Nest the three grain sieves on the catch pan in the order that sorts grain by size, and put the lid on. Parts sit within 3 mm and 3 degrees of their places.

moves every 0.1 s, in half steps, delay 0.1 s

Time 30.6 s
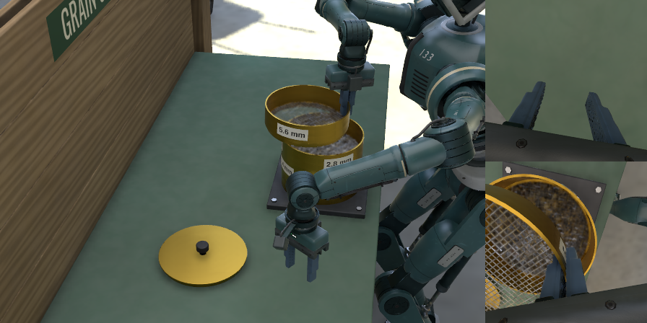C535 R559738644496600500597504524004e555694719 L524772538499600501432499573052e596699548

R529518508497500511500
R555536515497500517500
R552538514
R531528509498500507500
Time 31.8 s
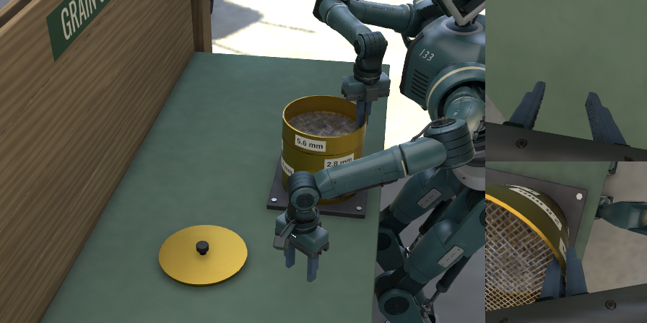C535 R570748648498600501597502524004e554697720 L524772538499600501432499573052e597699548

hold
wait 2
R500500500501500499521
hold
hold
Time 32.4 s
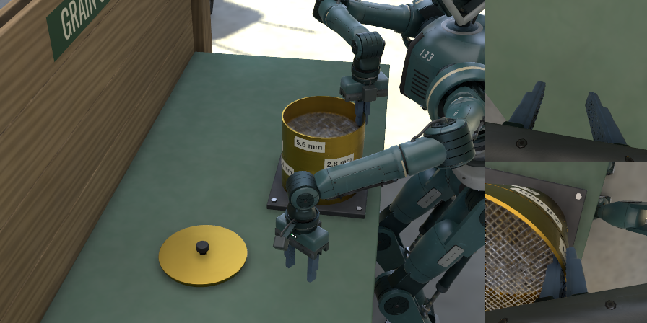C535 R570748648500600501597500524007e554698720 L524772538499600501432499573052e597699548

hold
R500494500
R500464500
R498432504
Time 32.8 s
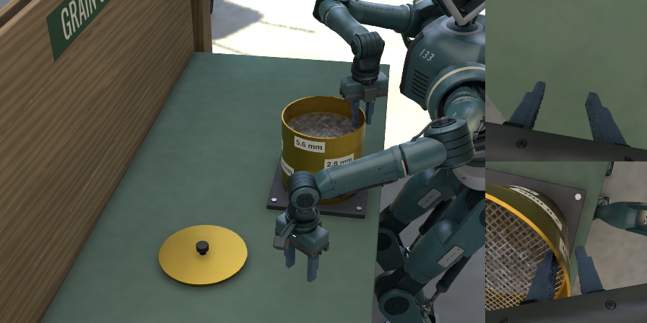C535 R570747648500600501597500524025e554697720 L524772538499600501432499573052e597699548

R494420525
R487430553
R480458579e504474581
R474488593e508480599
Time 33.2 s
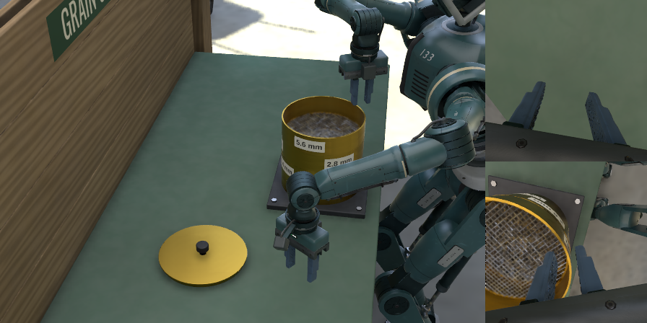C535 R568733653500600501597500524025e555691725 L524772538499600501432499573052e597699548

R473506600e508500605
R474514598e508518602
R474526598
R473534597
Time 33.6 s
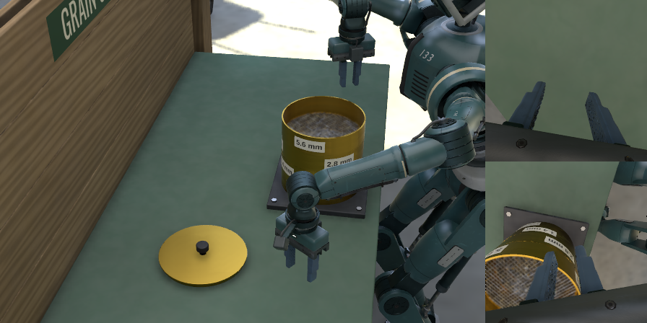C535 R563732673500600501597500524025e557690746 L524772538499600501432499573052e597699548

R474542593
R477548587
R477556584
R478560581
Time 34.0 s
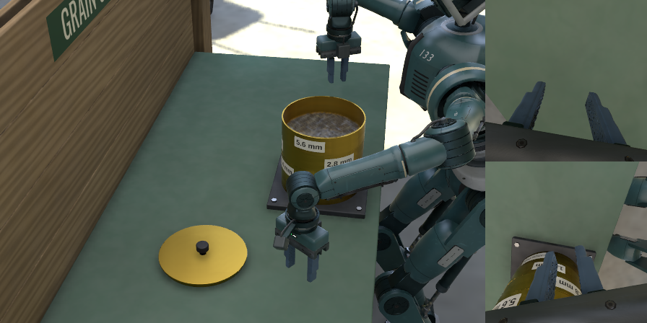C535 R557741693500600501597500524025e561699766 L524772538499600501432499573052e597699548

R482552569
R487540551
R492522527
hold
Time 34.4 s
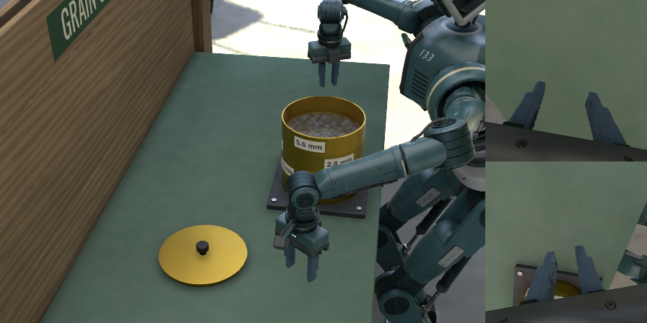C535 R554752707500600501597500524025e567708780 L524772538499600501432499573052e597699548

R500500500
hold
B499500499
B499503494
B498509483
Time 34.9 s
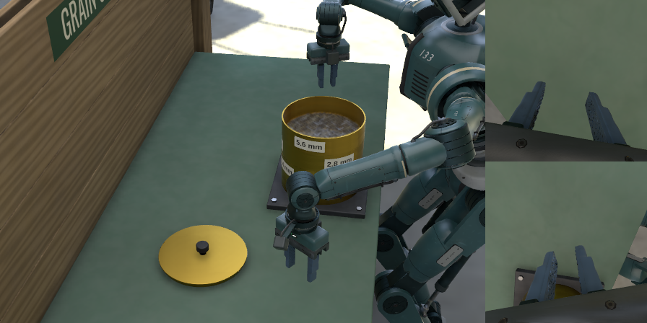C535 R553753709500600501597500524025e568708781 L524772538499600501432499573052e597699548

B497516470
B496522458
B496527449
B495531442
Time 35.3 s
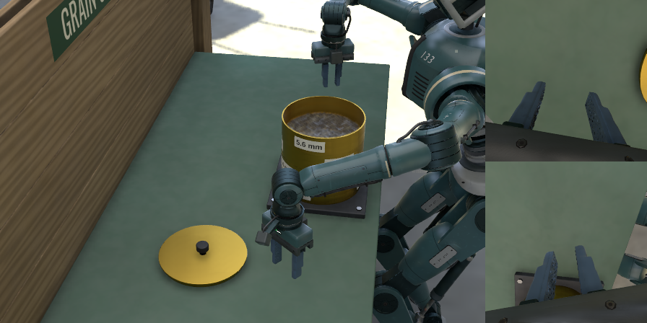C535 R557753709500600501599500516025e578708780 L514772542499600501438499578052e588699546

B495535436
B495536433
B495536432
B495534435
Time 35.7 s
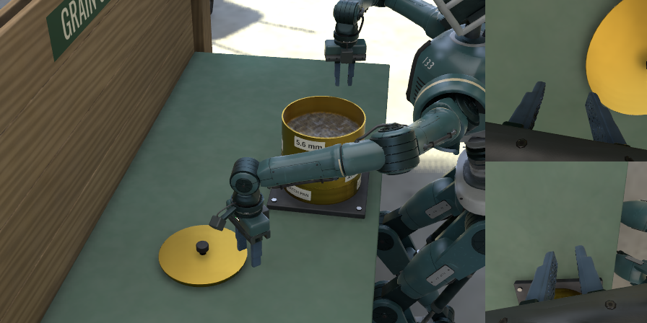C535 R566753709500600501600500498025e600708775 L493772553500600501453499588052e566699543

B495531440
B496527449
B496522458
B497517469
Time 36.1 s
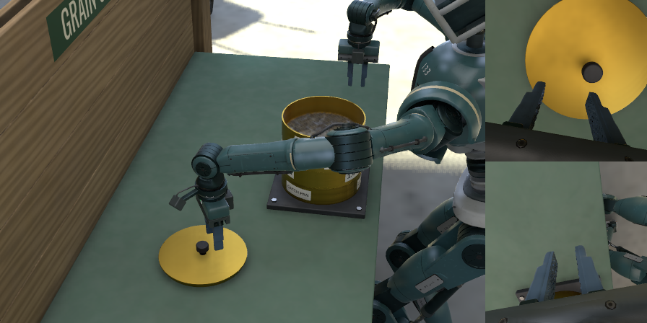C535 R575753708501600501598500480025e620708767 L475772567500600501470499595052e545699545

B498510480
hold
hold
hold
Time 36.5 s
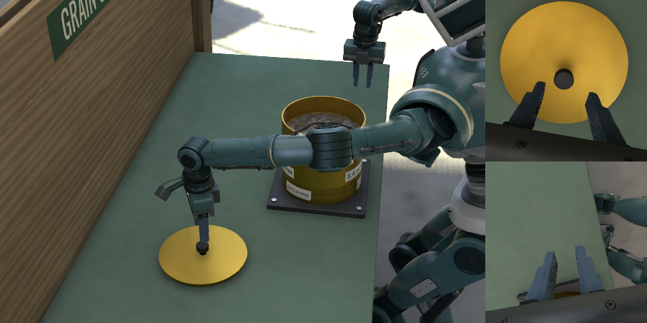C535 R578753707501600501596500473025e627708763 L469772573500600501476499597052e537699546

hold
hold
hold
L496534496
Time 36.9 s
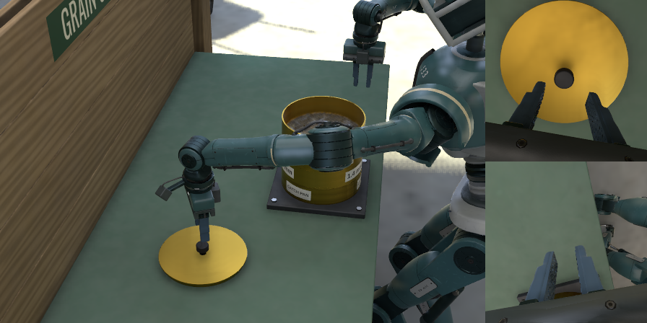C535 R578753708501600501596500474025e626708763 L470772573500600501476499597052e538699546

L493568490
L495574491
L497556497
L500530500
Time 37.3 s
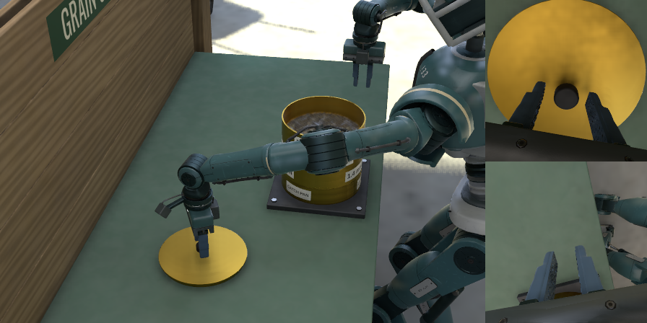C535 R578753707501600501596500474025e626708763 L469784572500600501476499597052e535702548

hold
hold
L500498500500500500460
L500500500500500500460
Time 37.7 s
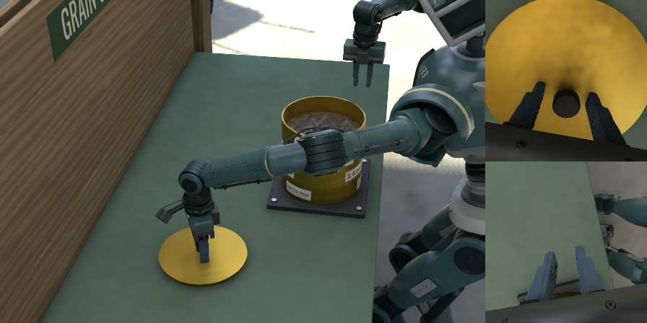C535 R578753707501600501596500474025e626708763 L469787572500600501476499597050e535703549

L500500500500500500460
L500500500500500500463
hold
hold
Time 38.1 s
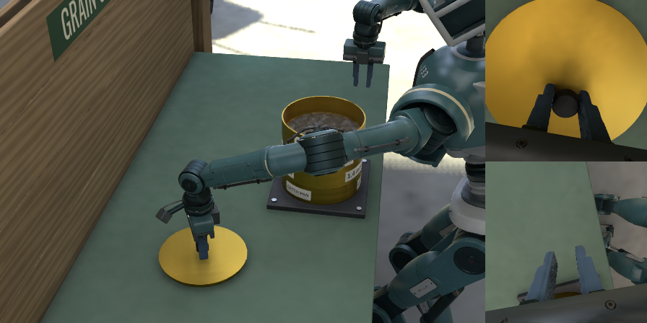C535 R578753707501600501596500474025e626708763 L469787572500600501476499597029e535703549

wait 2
L500476500
L503452503
L512426513500506500500
L526412522500512500500
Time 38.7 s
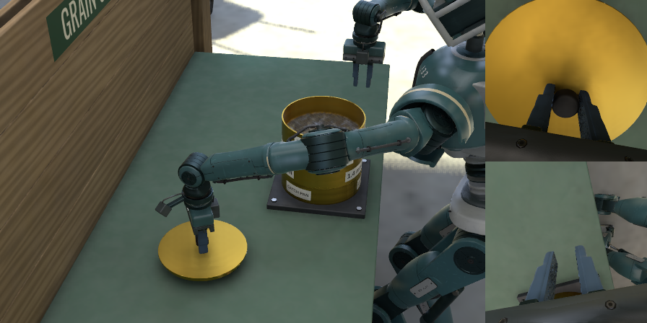C535 R578753707501600501596499474025e626708763 L469780573500600501476499597029e536702548

L540410531500516500500
L550418538500518500500e531488468
L552420541500522500500
L550420541500522500500
